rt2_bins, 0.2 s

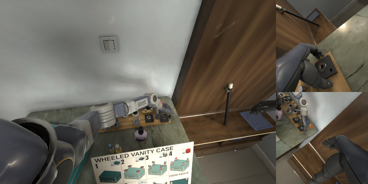R 473 -339 385, 0 0 -100, 64 77 0, 96, tips 15 -12 123, 21 106 124, 4 106 125, -13 107 122, -28 104 102. L 593 18 27, -1 0 -100, -47 88 0, 71, tips 15 -3 125, 24 -89 125, 7 -89 125, -10 -40 66, -21 -39 59. Base. Camera 108 27 780, 63 24 -74, 36 -93 0

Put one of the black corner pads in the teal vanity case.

0 128 128 128 128 128 128 0 128 128 128 128 128 128 128 128 128 128 128 128 128 128 128 128 128 127 128 128 128 84 128 126 128 128 131 128 128 130 128 128 128 128 128 128 128 128 128 128
